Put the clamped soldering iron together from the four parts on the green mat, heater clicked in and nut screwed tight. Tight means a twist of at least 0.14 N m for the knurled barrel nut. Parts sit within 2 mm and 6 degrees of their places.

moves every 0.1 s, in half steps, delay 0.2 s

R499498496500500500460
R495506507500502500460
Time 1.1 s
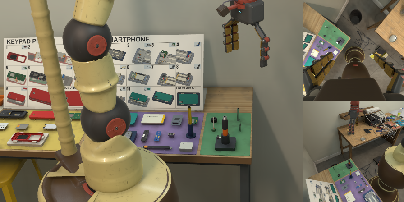C529 R554655585500600500548500412132e468552535

R492520521500502500460
R487536539500504500500
R481550557500506500500
R479558567501506499460
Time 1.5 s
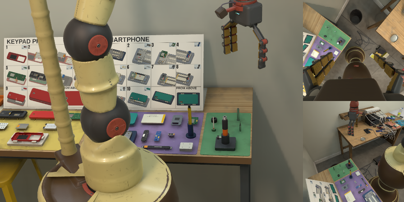C529 R553659588500600499547499412131e469552536

R478560568503506500460
R477562564503506500460
R475562562503506500460
R472564565503508500460
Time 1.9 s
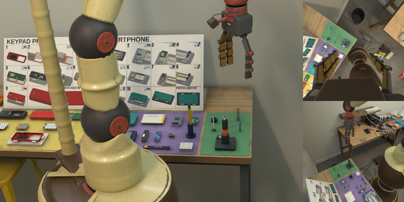C529 R549671601500600499543499410104e475555543

R475562568503508500460
R476562570503506500460
R476562570504506499461
R477562567503508497500
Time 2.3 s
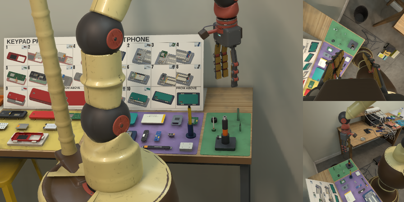C529 R543685616500600498538499407067e481560554

R478562565501508499500
R481572557503508500500
R486580547503508500500
R491582532503508500500
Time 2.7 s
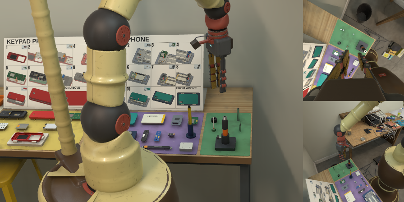C529 R538702634500600498532498405028e486567567

R495580518503506500500
R498566507503506500500
R500546500
R503524497503502497500
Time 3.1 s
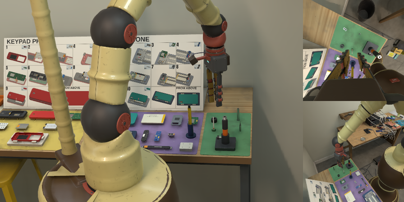C529 R536720641500600498527499404028e491576579

hold
R499498499
hold
hold
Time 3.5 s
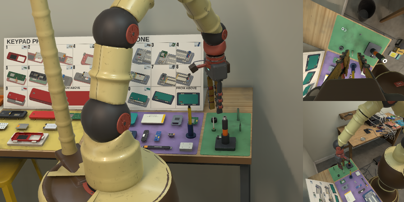C529 R537725641501600500525499403028e493580582

hold
hold
R500492494
hold
hold
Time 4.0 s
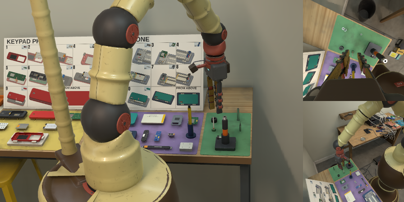C529 R536726641501600500525499403028e493580582

hold
hold
R492518500501500501500
R483540502
R484552501
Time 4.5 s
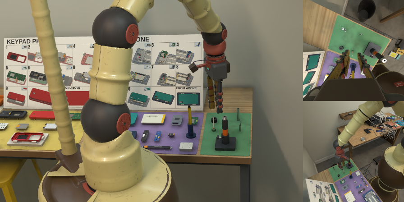C529 R537725641501600500525499403028e493579581

R490548501500500500500
R497536500
R500524497
R502516496
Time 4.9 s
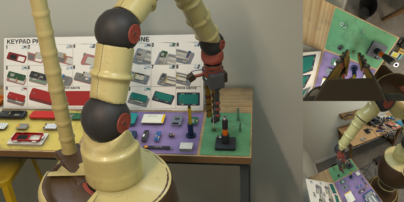C529 R534736641500600499525500403028e495585586

R499510496
R499506496
R500502497
R500500497
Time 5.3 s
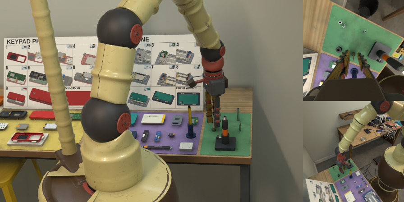C529 R534740641500600500525500403028e497588588

hold
hold
R499496499
hold
